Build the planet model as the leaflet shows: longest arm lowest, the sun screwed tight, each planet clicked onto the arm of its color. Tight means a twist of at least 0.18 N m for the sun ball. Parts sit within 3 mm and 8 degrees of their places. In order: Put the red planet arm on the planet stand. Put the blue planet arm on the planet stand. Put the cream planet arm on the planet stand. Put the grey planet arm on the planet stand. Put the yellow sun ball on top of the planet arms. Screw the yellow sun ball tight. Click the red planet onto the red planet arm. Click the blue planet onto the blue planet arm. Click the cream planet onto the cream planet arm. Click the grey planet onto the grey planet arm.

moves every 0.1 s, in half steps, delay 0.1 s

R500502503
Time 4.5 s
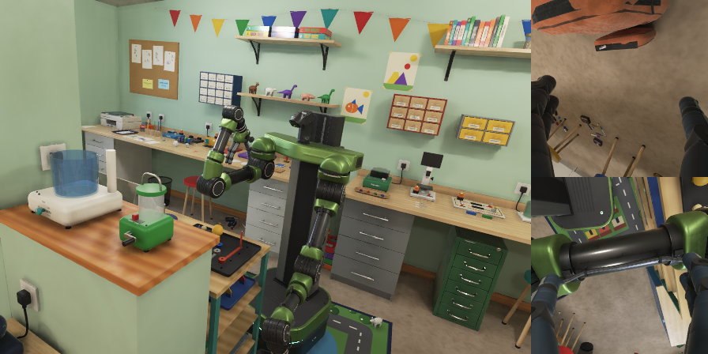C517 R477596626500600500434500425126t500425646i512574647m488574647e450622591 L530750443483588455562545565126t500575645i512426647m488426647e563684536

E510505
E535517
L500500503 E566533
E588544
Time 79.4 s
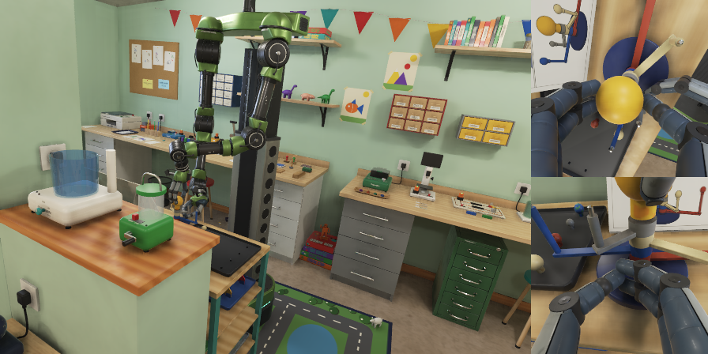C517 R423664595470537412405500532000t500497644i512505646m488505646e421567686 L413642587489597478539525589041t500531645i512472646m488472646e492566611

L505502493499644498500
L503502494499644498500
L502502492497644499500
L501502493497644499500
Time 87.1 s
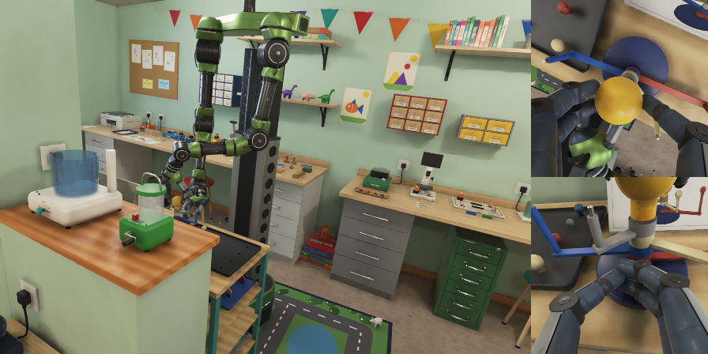C517 R423664595470537412405500532000t500497644i512505646m488505646e421567686 L412643587524597496404524516041t500530645i512471647m488471646e496566612

L504500503500578500500
L505502504500608500500
L506502503500630500500
L506502503500640500500
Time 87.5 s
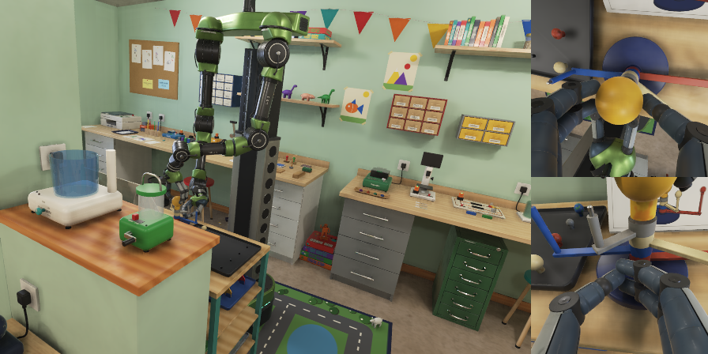C517 R423664595470537412405500532000t500497644i512505646m488505646e421567686 L412643587521597487417525550041t500530645i512472646m488472646e495566612

L507502501502644499500
L507502501502644499500
L507502501502644499500
L508502498502644499500
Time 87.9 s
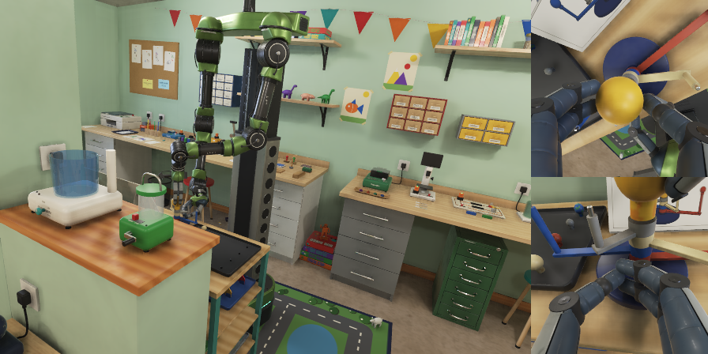C517 R423664595470537412405500532000t500497644i512505646m488505646e421567686 L412643587505597475480525595041t500531645i512472646m488472646e493566611

L507502496502644499500
L507502496499644498500
L506502494499644498500
L506502494499644498500
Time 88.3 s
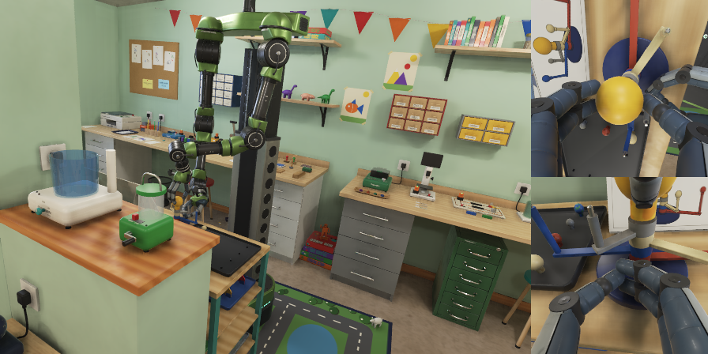C517 R423664595470537412405500532000t500497644i512505646m488505646e421567686 L413643587485597480556525579041t500531645i512472646m488472646e491566611

L505500493499644498500
L502502492499644498500
L501502493497644499500
L501502493497644499500
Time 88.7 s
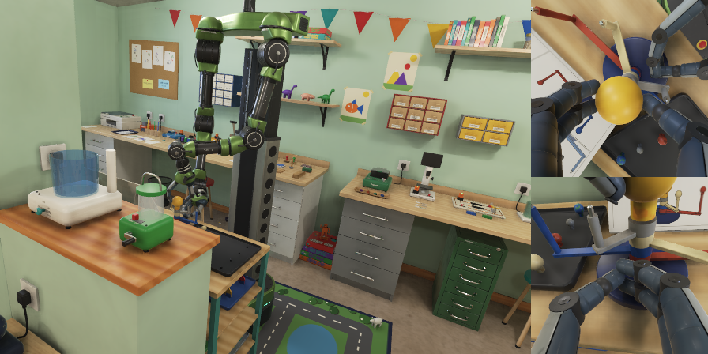C517 R423664595470537412405500532000t500497644i512505646m488505646e421567686 L413643587475597498596525511041t500530645i512472646m488472646e490565611

L499500494497644499500
L499500494498644501500
L497502495498644501500
L495502496498644501500
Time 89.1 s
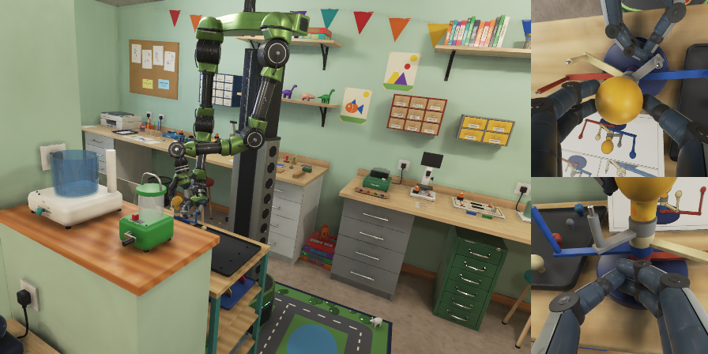C517 R423664595470537412405500532000t500497644i512505646m488505646e421567686 L413643587482597517572525436041t500530645i512472646m488472646e491566611

L496502497498642501500
L495502498498642501500
L496502500498640501500
L496502500499636503500
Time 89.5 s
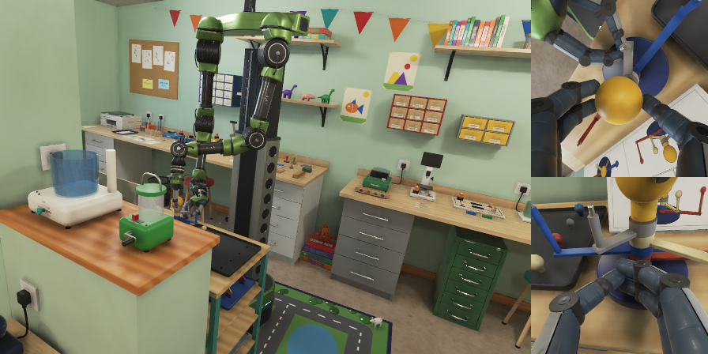C517 R423664595470537412405500532000t500497644i512505646m488505646e421567686 L413643587500597525501525403041t500530645i512471646m488472646e493566612

L497500502499614503500
L498500501499586503500
L500500500499552503500
hold
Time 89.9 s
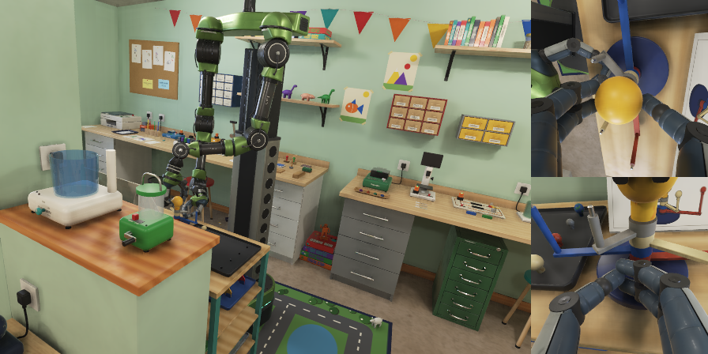C517 R423664595470537412405500532000t500497644i512505646m488505646e421567686 L412643587516597519439525425041t500530645i512471646m488471646e495566612

L500502500
hold
hold
Lt500492499i500507499m500506499
L500500500t500497500i500502500m500502500
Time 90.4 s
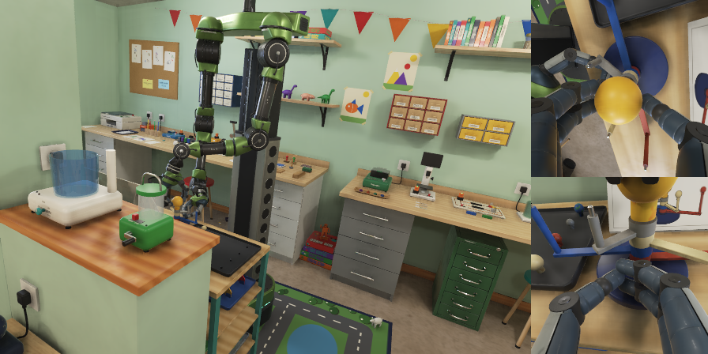C517 R423664595470537412405500532000t500497644i512505646m488505646e421567686 L412643587517597517431524432042t500530645i512471647m488471646e496566613

Lt500501500i500499500m500499500
Lt500502500i500498500m500498500
Lt500503500i500497500m500497500
Lt500504500i500496500m500496500
hold
Li500497500
Lt500502500m500498500
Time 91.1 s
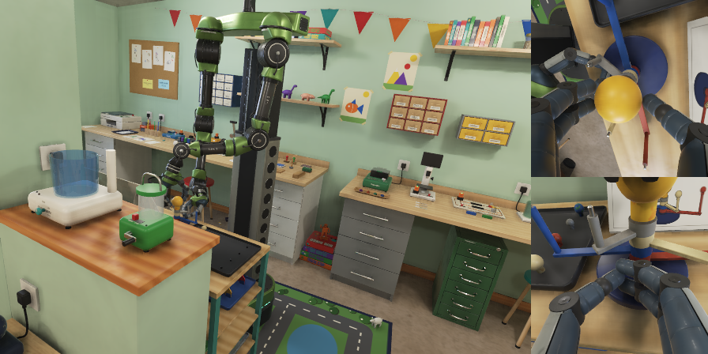C517 R423664595470537412405500532000t500497644i512505646m488505646e421567686 L412643587517597517431524432051t500535645i512466647m488466646e496566613

hold
L503502501500496500500
L502502499500480500500
L503502498500456500500
L503502498500422500500
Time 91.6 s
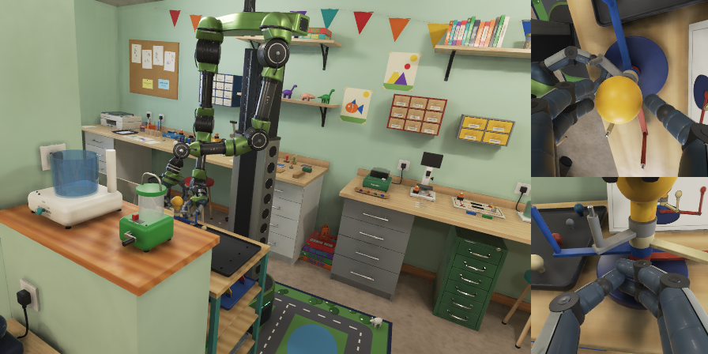C517 R423664595470537412405500532000t500497644i512505646m488505646e421567686 L412643587516597518435524428053t500536645i512465647m488465646e496566613

L505504497499392498500
L503502498499372498500
L503502498499362498500
L504502500500358500500
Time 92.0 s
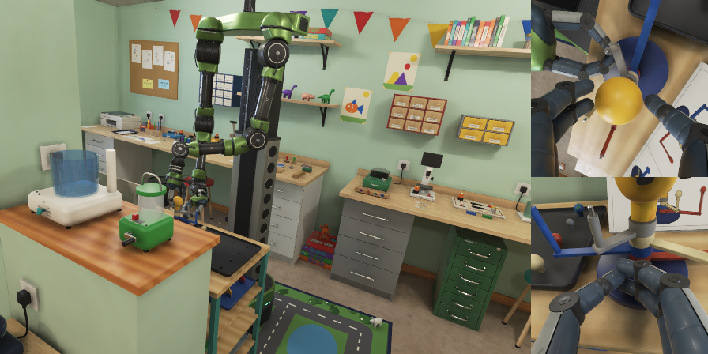C517 R423664595470537412405500532000t500497644i512505646m488505646e421567686 L413643587503597525488525404054t500536645i512465647m488465646e494566612

L504502500500356500500
L504502500500356500500
L504502500499356498500
L505502502501356497500
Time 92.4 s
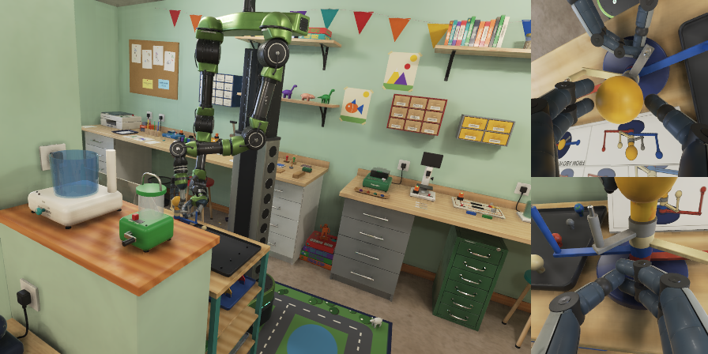C517 R423664595470537412405500532000t500497644i512505646m488505646e421567686 L413643587483597519563525427054t500536645i512465647m488465646e492566612

L504502503501356497500
L504502503502358499500
L502502503502358499500
L502502503502358499500
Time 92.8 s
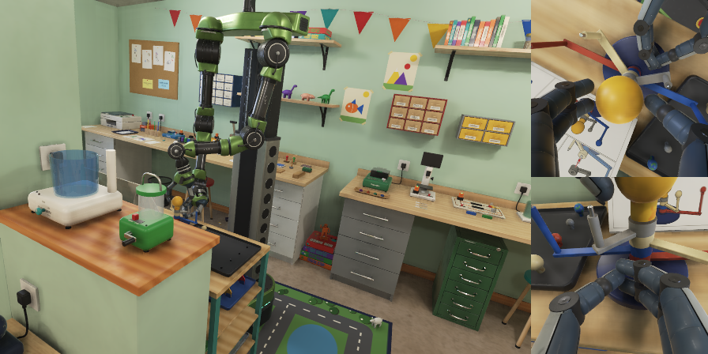C517 R423664595470537412405500532000t500497644i512505646m488505646e421567686 L413643587475597500597525498054t500536645i512465647m488465646e490565611

L500500504502356499500
L500500504502356499500
L499502503502356499500
L499502503502356499500
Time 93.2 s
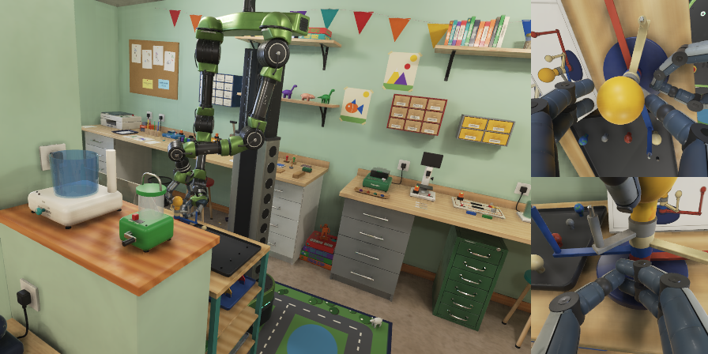C517 R423664595470537412405500532000t500497644i512505646m488505646e421567686 L413643587483597482566525570054t500536645i512465647m488465646e490565611

L499502503502356499500
L499502503500356500500
L498502501500358500500
L498502501501358502500
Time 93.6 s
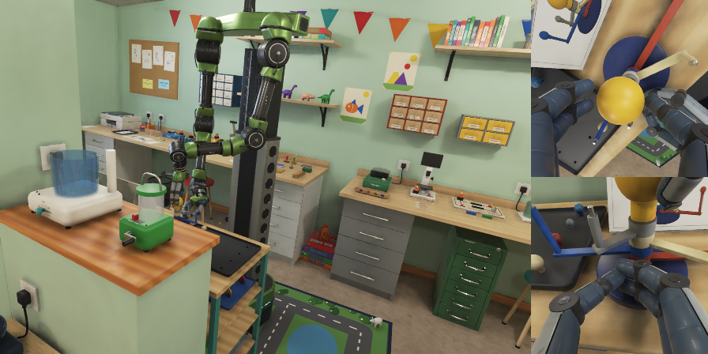C517 R423664595470537412405500532000t500497644i512505646m488505646e421567686 L412643587503597475492525596054t500536645i512465647m488465646e492566611

L497502499501358502500
L499502498501358502500
L497502499501364502500
L497502499501386502500
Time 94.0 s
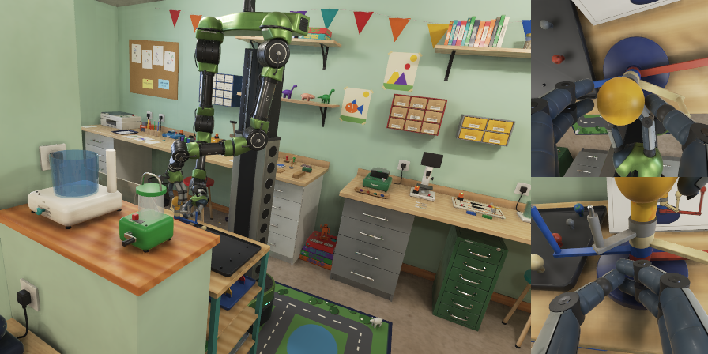C517 R423664595470537412405500532000t500497644i512505646m488505646e421567686 L412643587520597485424525560054t500536645i512465647m488465646e494566612

L498502501501414502500
L500502500499448503500
hold
hold
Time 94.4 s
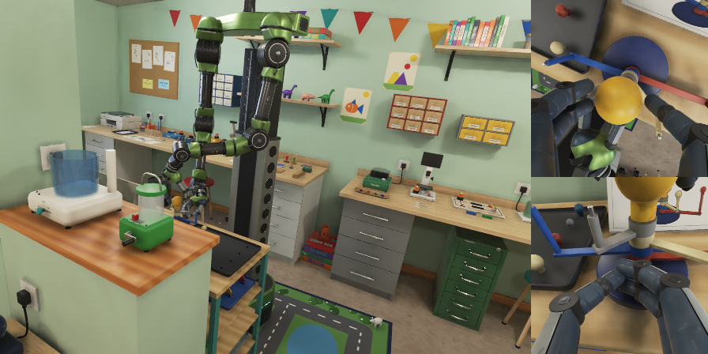C517 R423664595470537412405500532000t500497644i512505646m488505646e421567686 L412643587524597496405524517054t500536645i512465647m488465646e495566612

hold
hold
Lt500496500i500504500m500504500
Li500505500m500505500
Lt500495500i500505500
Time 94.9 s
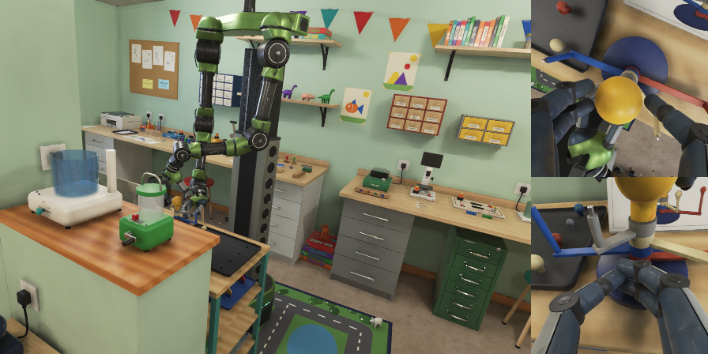C517 R423664595470537412405500532000t500497644i512505646m488505646e421567686 L412643587523597496404524516053t500536645i512465647m488465646e496566612

Lt500496500i500505500m500505500
Lt500496500i500505500m500505500
Lt500501500i500501500m500505500
Lt500497499i500503499m500502499
Lt500492498i500506498m500505498
L500502500500504500500t500488497i500509498m500507498
L500500500500520500500t500489498
